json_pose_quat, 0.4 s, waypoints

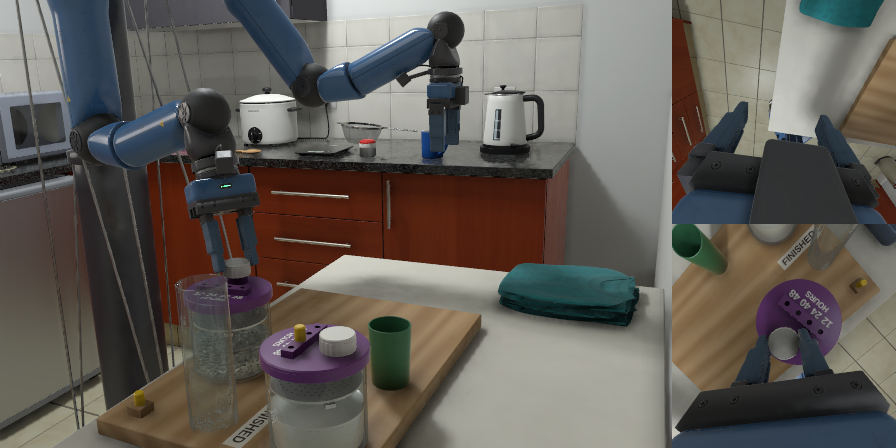R 455 -341 175, 29 -19 -94, -56 -83 0, 40. L 597 229 279, 0 0 -100, 0 -100 0, 94. Base. Camera 996 -1082 456, -44 87 -25, 90 44 -4
{"right": {"position": [0.455, -0.341, 0.175], "rotation": [0.050, 0.942, -0.286, 0.170], "gripper": 0.040}, "left": {"position": [0.597, 0.229, 0.279], "rotation": [0.000, -1.000, 0.000, 0.000], "gripper": 0.094}, "base": [0.000, 0.000, 0.000]}

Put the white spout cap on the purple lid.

{"right": {"position": [0.454, -0.344, 0.175], "rotation": [0.050, 0.942, -0.286, 0.167], "gripper": 0.001}, "left": {"position": [0.596, 0.229, 0.280], "rotation": [0.000, -1.000, 0.000, -0.001]}}
